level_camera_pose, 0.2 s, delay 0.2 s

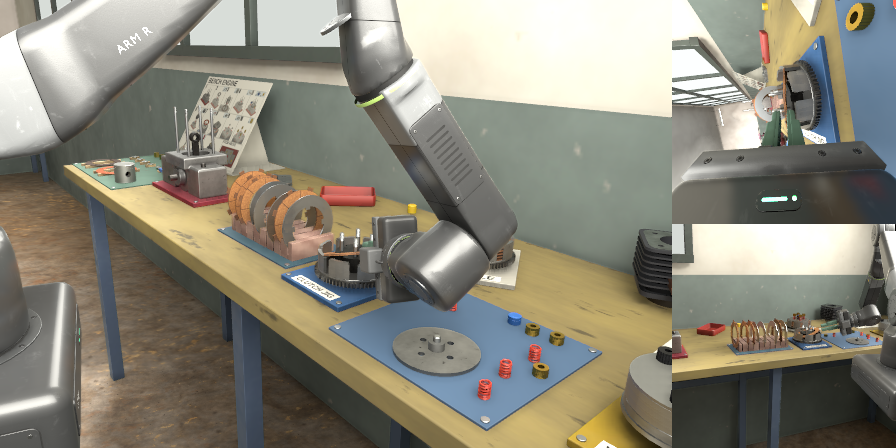R 58 288 751, -27 27 92, 8 96 -26, 8. Base. Camera 360, 0 31 95, 100 -2 0
R514572438473527592508596474008 B500500500

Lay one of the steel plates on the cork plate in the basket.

R515572437473527592508596474009
